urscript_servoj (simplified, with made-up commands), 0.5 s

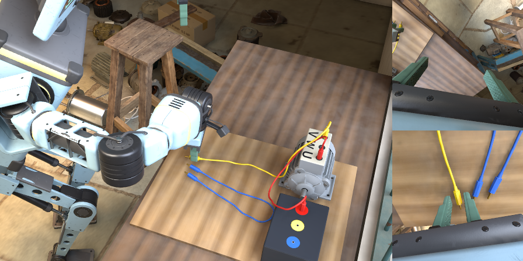R joints 138 45 -109 104 97 -79 -106, 526 -231 39, -1 0 -100, -30 -95 1, 24. L joints 160 15 -91 73 -60 107 -118, 517 67 345, 0 0 -100, 0 100 0, 110. Torso joints 266. Base. Camera 437 -1160 1096, 7 69 -72, 99 -10 0
right: servoj([2.4050, 0.7838, -1.8972, 1.8128, 1.6863, -1.3777, -1.8464])
right: rq_move(199)
left: servoj([2.7956, 0.2649, -1.5820, 1.2679, -1.0429, 1.8711, -2.0595])
left: rq_move(0)
set_torso([0.266])
set_base([0.000, 0.000, 0.0000])

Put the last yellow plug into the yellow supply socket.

right: servoj([2.3961, 0.7761, -1.9210, 1.8096, 1.6733, -1.3468, -1.8427])
left: servoj([2.7975, 0.2638, -1.5812, 1.2650, -1.0424, 1.8731, -2.0604])
set_torso([0.265])
